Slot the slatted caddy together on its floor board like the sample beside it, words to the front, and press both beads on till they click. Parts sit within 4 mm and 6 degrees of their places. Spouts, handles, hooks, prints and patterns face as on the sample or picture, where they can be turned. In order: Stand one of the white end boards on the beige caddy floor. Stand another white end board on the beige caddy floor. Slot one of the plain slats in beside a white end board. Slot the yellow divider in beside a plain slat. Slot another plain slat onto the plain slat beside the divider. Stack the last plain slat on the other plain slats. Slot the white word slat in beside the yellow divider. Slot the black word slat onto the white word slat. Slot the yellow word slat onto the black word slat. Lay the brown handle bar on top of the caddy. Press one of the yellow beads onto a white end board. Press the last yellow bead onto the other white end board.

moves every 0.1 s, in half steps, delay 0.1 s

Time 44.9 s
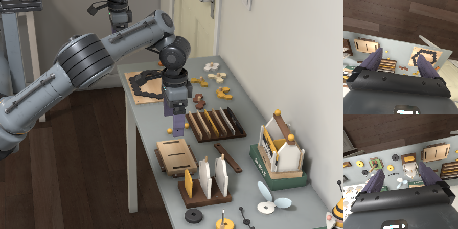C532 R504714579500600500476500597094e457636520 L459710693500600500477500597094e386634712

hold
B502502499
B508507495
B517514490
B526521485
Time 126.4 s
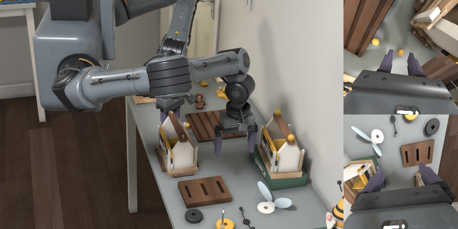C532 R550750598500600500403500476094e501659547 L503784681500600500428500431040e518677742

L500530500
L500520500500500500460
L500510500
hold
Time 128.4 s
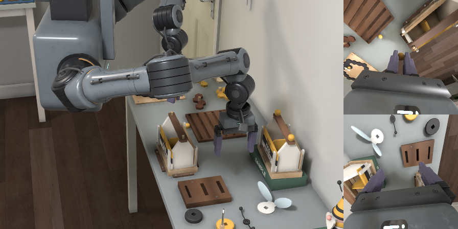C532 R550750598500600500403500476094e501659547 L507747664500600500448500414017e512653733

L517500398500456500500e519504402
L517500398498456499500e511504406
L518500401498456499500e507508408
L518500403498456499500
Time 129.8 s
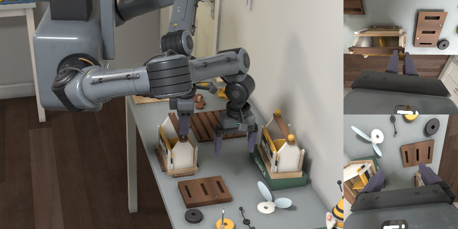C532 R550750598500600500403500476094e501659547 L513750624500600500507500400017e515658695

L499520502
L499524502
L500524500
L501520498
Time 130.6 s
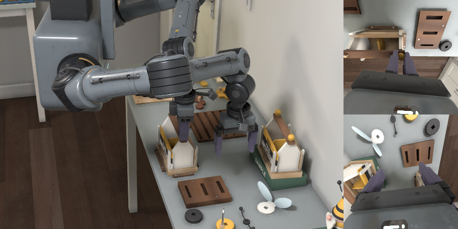C532 R550750598500600500403500476094e501658547 L513755624500600499507499400017e516662695

L499510504
L499502504502500501522
L499500502
hold
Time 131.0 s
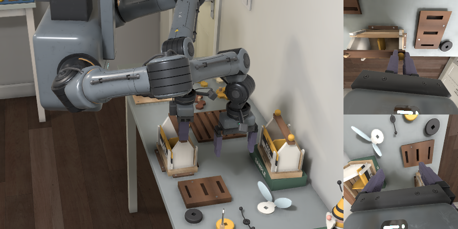C532 R550750598500600500403500476094e501659547 L513755624500600500507500400017e516662695

hold
L499500502
hold
L500496500
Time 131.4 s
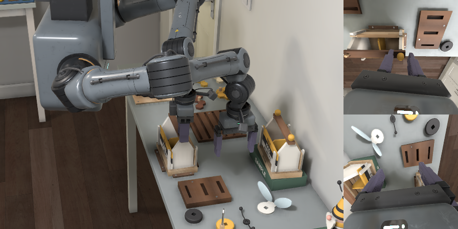C532 R550750598500600500403500476094e501658547 L513755624500600500507500400039e516662695

L502482501
L502466507e489470512
L503456530500498500500e483450529
L504458554500496500500e486450555
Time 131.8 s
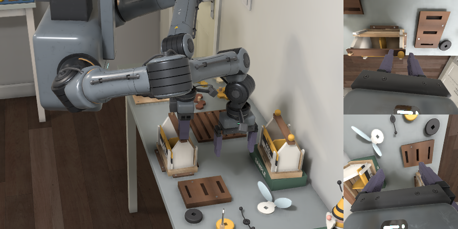C532 R550750598500600500403500476094e501659547 L513750626500600500507500400039e514655698

L507482583500494500500e498474582
L506512605500492500500
L507526616500490500500
L507530616500490500500
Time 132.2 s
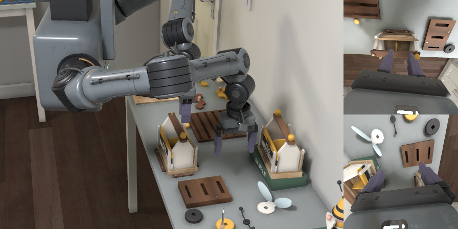C532 R550750598500600500403500476094e501659547 L515748645500600499512499401039e515654719

L507532616502492501500e493516602
L507534616502492501500e484516604
L509534614500490500500e477520600
L508540609500492500500
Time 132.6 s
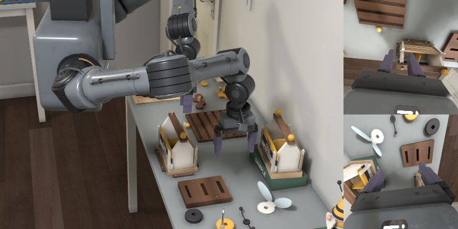C532 R550750598500600500403500476094e501659547 L517755671500600499519499402039e512658742

L506556585501494498500
L504572561503496500500
L502580537502498501500e512562524
L503576520500498500500e514558511
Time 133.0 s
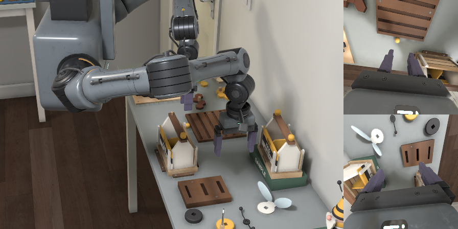C532 R550750598500600500403500476094e501659547 L518768688500600500523500403039e511669754

L501558508
L500538503
L500518500
hold
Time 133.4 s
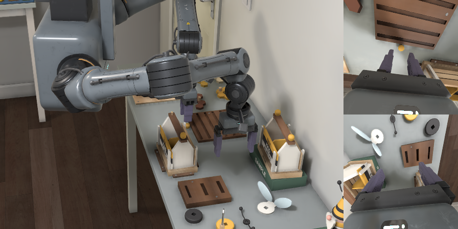C532 R550750598500600500403500476094e501659547 L518780690500600500524500403039e513675754

hold
L501508498
L503520500
L503532500
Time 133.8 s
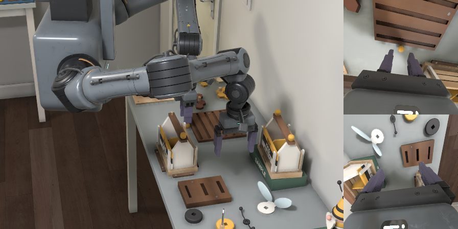C532 R550750598500600500403500476094e501659547 L518781689500600500524500403039e513676753

L502536501
L502530501
L502520501
L503510500
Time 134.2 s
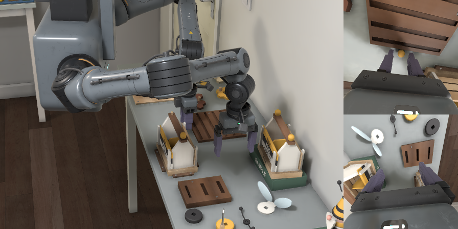C532 R550750598500600500403500476094e501659547 L518788690500600500524500403039e515681752

hold
hold
L499500502500500500460
hold
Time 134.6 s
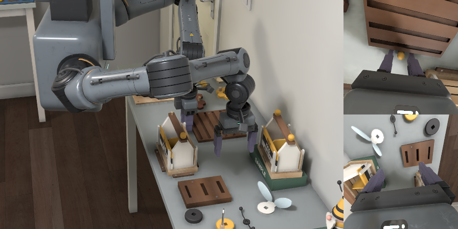C532 R550750598500600500403500476094e501659547 L519789690500600500524500403039e515681752

L500500500
hold
hold
hold
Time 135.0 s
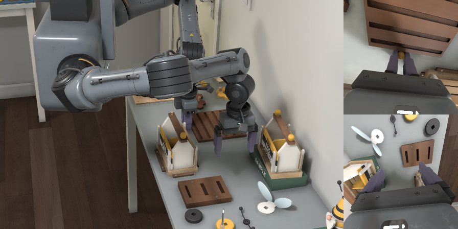C532 R550750598500600500403500476094e501659547 L519789690500600500524500403018e515681752

L500498500
L500484500
L500466500
L500438500e487454508
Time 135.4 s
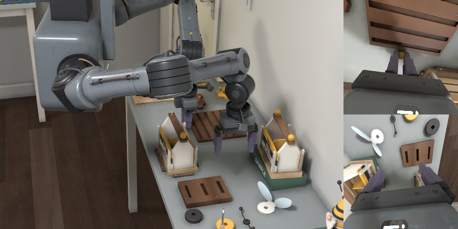C532 R550750598500600500403500476094e501659547 L519785690500600500524500403017e514679753

L500412500
L500396497
L496392495
L492398487e473438499
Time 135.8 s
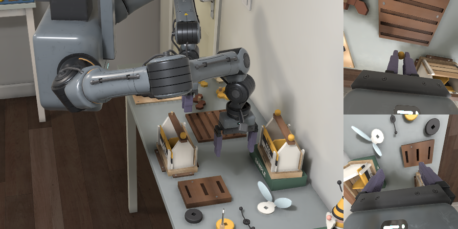C532 R550750598500600500403500476094e501659547 L518764689500600500524500403017e508666756

L488412476e480444487
L481442458e497460470
L474470442
L464484422
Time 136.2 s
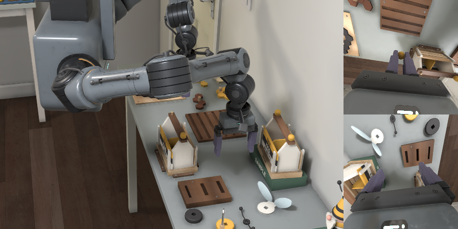C532 R550750598500600500403500476094e501659547 L515750682500600500524500403017e506657753

L456488409
L458492413
L464496428e517488425
L476504452
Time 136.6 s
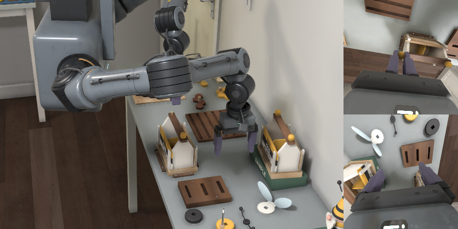C532 R550750598500600500403500476094e501659547 L505748662500600500524500403017e513653732

L488512473
L496510489
hold
hold
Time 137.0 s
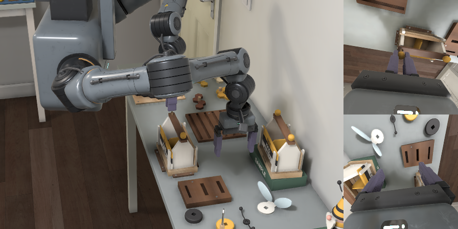C532 R550750598500600500403500476094e501658547 L504750659500600500524500403017e514654728

L500512500
L501522498
L501524498
L500522500
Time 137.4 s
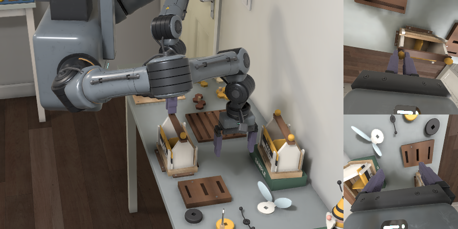C532 R550750598500600500403500476094e501658547 L504753659500600500524500403017e515656727

L500522500
L500518500
L499518502
hold
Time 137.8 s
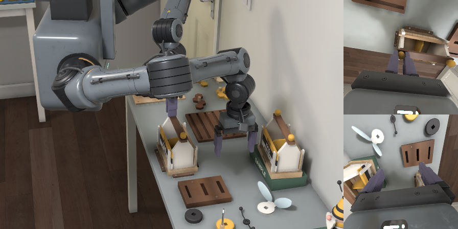C532 R550750598500600500403500476094e501658547 L504755658500600500524500403017e516657726

hold
L498510503
L498502503500500500523
L499500502
hold
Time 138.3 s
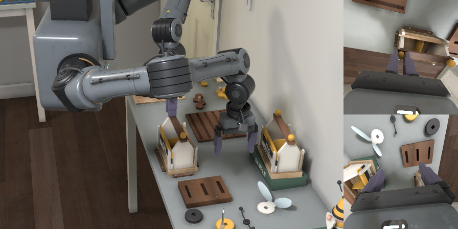C532 R550750598500600500403500476094e501659547 L504755659500600500524499403017e516657726

hold
hold
hold
L500498500
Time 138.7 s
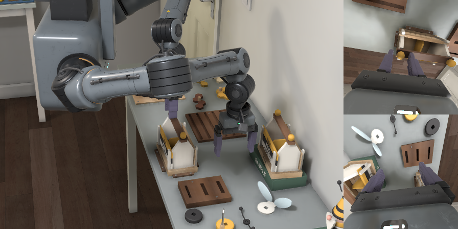C532 R550750598500600500403500476094e501658547 L504755659500600500524500403040e516657726

L500486500
L500474500
L497462500
L491456498497500498500e480470513
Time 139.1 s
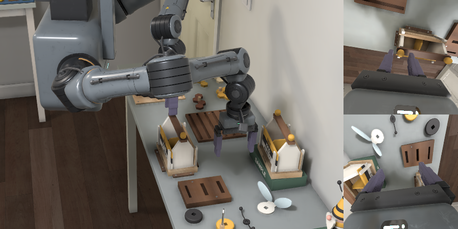C532 R550750598500600500403500476094e501658547 L503750659500600500524500403040e514654728

L474458491489500492500
L452468484484500485540
L427478477487500488540
L411484475495500496540
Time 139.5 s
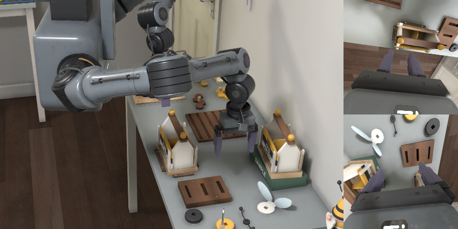C532 R550750598500600500403500476094e501659547 L493742655509599490523489403040e511648728

L415490480507500508540e492474438
L436494489515500514540e490478444
L466498495510500510538e479468469
Le462452491
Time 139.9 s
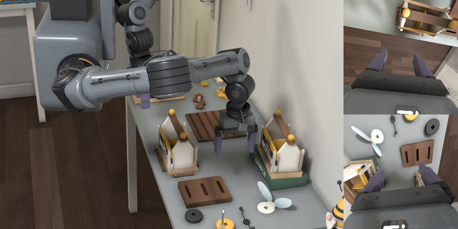C532 R550750597500600500403500476094e501659547 L479741652503600497524496403080e508642717

L499500502502500501500e451444498
Le447444497
Le445446496
Le443448492
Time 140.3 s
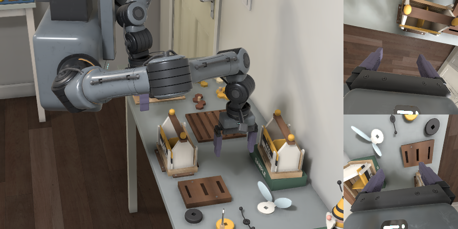C532 R550750598500600500403500476094e501659547 L479741653503600497524497403094e496630716

Le440452490
Le438456486
Le436460484
L498502499e446468479
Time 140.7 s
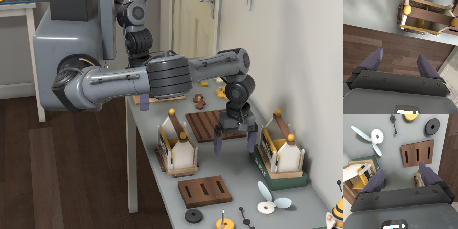C532 R550750598500600500403500476094e501659547 L479741653503600497524497403094e482620713

L491508498502500504500e469484474
L488512499504500505500e488494476
hold
hold
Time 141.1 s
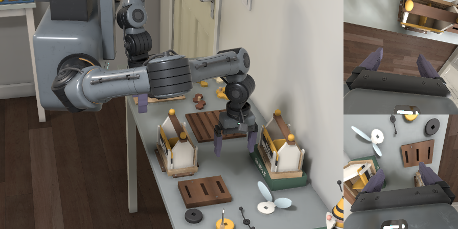C532 R550750598500600500403500476094e501659547 L478742652501600499524499403094e478618708

hold
hold
hold
hold
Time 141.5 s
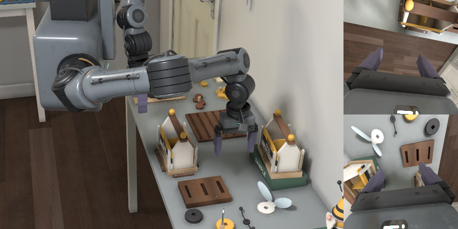C532 R550750598500600500403500476094e501659547 L478742652501600499524499403094e478618708

hold
hold
hold
hold
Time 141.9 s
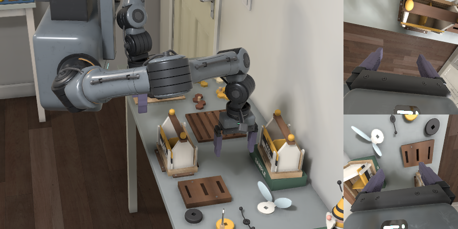C532 R550750598500600500403500476094e501659547 L478742652501600499524499403094e478618708

done
